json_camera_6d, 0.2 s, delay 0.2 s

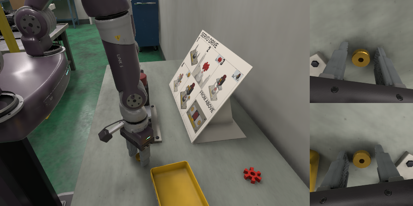R -49 163 610, 3 83 55, -70 -38 61, 46. L -89 -25 900, 3 83 55, 54 -48 69, 46. Base. Camera 489, -4 -83 -55
{"right": {"position": [-0.049, 0.163, 0.610], "rotation": [-0.717, 0.399, -0.571, -0.696, -0.379, 0.609], "gripper": 0.046}, "left": {"position": [-0.089, -0.025, 0.900], "rotation": [-0.840, -0.279, 0.465, 0.542, -0.477, 0.692], "gripper": 0.046}, "base": [0.000, 0.000, 0.000]}

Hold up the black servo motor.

{"right": {"position": [-0.049, 0.147, 0.599], "rotation": [-0.729, 0.392, -0.561, -0.684, -0.387, 0.619], "gripper": 0.046}, "left": {"position": [-0.099, -0.066, 0.857], "rotation": [-0.880, -0.240, 0.409, 0.473, -0.496, 0.728], "gripper": 0.046}, "base": [0.000, 0.000, 0.000]}
